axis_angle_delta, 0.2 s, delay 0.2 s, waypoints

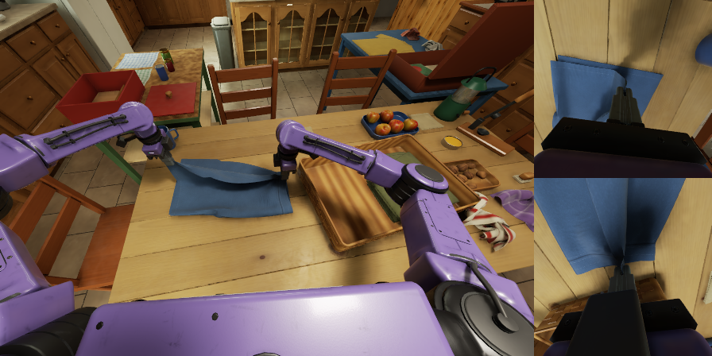R 518 -98 85, 0 0 -100, 100 4 0, 3. L 584 342 125, 4 0 -100, 100 3 4, 3. Base. Camera 122 -4 652, 57 -4 -82, -6 -100 0

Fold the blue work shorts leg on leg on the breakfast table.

right position: 2.6 0.1 -2.5; rotation: 0.16 -0.97 -0.17 0.1; gripper: 0.2
left position: 4.5 0.1 -4.2; rotation: 0.25 -0.97 -0.03 0.4; gripper: 0.0
base: 0.0 0.0 -0.1
